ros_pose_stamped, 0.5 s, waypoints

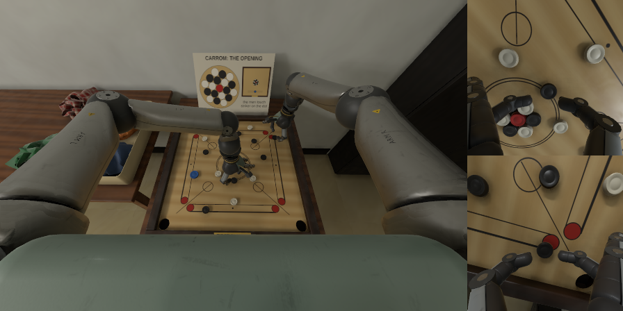R 676 -224 25, -5 14 -99, 94 34 0, 37, tips 0 -28 129, 23 100 132, 0 27 131, -23 103 129. L 426 -5 26, -8 -8 -99, -69 72 -1, 37, tips 0 28 129, 23 -99 132, 0 -27 130, -23 -101 130. Base. Head 0 57. Camera 126 0 676, 54 0 -84, 0 -100 0
right_pose: {position: {x: 0.6756, y: -0.2245, z: 0.0254}, orientation: {x: -0.575, y: -0.815, z: -0.042, w: 0.059}}
right_gripper: {position: 0.0371}
right_thumb: {thumb_x: 0.0000, thumb_y: -0.0283, thumb_z: 0.1287}
right_index: {index_x: 0.0230, index_y: 0.0995, index_z: 0.1320}
right_middle: {middle_x: 0.0000, middle_y: 0.0266, middle_z: 0.1305}
right_ring: {ring_x: -0.0230, ring_y: 0.1026, ring_z: 0.1293}
left_pose: {position: {x: 0.4257, y: -0.0047, z: 0.0264}, orientation: {x: 0.371, y: -0.927, z: 0.024, w: 0.050}}
left_gripper: {position: 0.0371}
left_thumb: {thumb_x: 0.0000, thumb_y: 0.0283, thumb_z: 0.1287}
left_index: {index_x: 0.0230, index_y: -0.0993, index_z: 0.1321}
left_middle: {middle_x: 0.0000, middle_y: -0.0266, middle_z: 0.1304}
left_ring: {ring_x: -0.0230, ring_y: -0.1013, ring_z: 0.1302}
base: {forward: 0.0000, left: 0.0000, turn_left: 0.000}
head: {pan: 0.000, tilt: 0.996}

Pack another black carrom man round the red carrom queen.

right_pose: {position: {x: 0.6755, y: -0.2248, z: 0.0252}, orientation: {x: -0.575, y: -0.815, z: -0.042, w: 0.060}}
right_thumb: {thumb_x: 0.0000, thumb_y: -0.0273, thumb_z: 0.1288}
right_index: {index_x: 0.0230, index_y: 0.1025, index_z: 0.1289}
right_middle: {middle_x: 0.0000, middle_y: 0.0263, middle_z: 0.1304}
right_ring: {ring_x: -0.0230, ring_y: 0.1026, ring_z: 0.1294}
left_pose: {position: {x: 0.4199, y: -0.0039, z: 0.0237}, orientation: {x: 0.376, y: -0.925, z: 0.026, w: 0.058}}
left_gripper: {position: 0.0374}
left_thumb: {thumb_x: 0.0000, thumb_y: 0.0282, thumb_z: 0.1289}
left_index: {index_x: 0.0230, index_y: -0.1024, index_z: 0.1300}
left_middle: {middle_x: 0.0000, middle_y: -0.0270, middle_z: 0.1302}
left_ring: {ring_x: -0.0230, ring_y: -0.1031, ring_z: 0.1289}
base: {forward: 0.0000, left: 0.0001, turn_left: 0.000}
